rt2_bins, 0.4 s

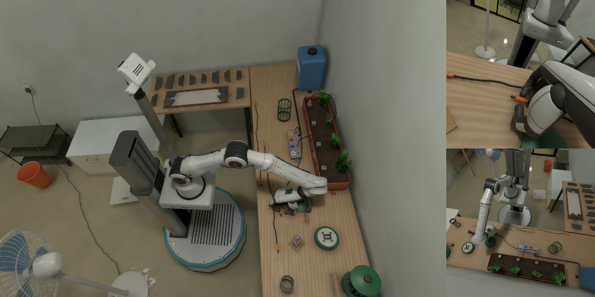R 567 -96 -3, -6 -23 -97, -97 25 0, 8, tips 24 45 154, 25 88 156, 9 62 105, -14 57 94, -30 55 85. Base. Camera 503 -638 1402, -18 55 -81, 98 10 -14

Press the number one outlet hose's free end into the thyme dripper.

0 128 128 129 128 128 128 255 128 132 128 129 123 128 128 128 128 128 128 128 128 128 128 128 128 128
